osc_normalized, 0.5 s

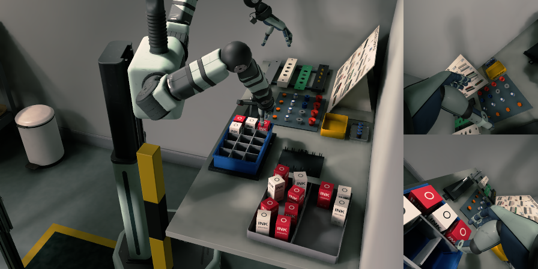R 433 60 100, 1 2 -100, 28 96 2, 27, tips 13 12 105, 12 66 106, 5 38 53, -9 36 47. L 469 228 344, 0 0 -100, -100 0 0, 81, tips 13 10 103, 18 -89 104, 3 -89 105, -11 -90 102. Base. Camera 359 -1401 1076, -10 81 -58, 99 10 -3

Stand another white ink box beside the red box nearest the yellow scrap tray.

[0.234, -0.412, 0.149, -0.003, -0.001, -0.403, 0.34, 0.000, 0.000, 0.000, 0.000, 0.000, 0.000, 0.000, -0.007, 0.050, 0.007, -0.013, 0.046, 0.001, -0.001, 0.000, 0.000, 0.000, 0.000, -1.00, 0.000, 0.000, 0.000, 0.000, 0.000, 0.000, 0.000, 0.000, 0.000, 0.000, 0.000, 0.000, 0.000, 0.000, 0.000]
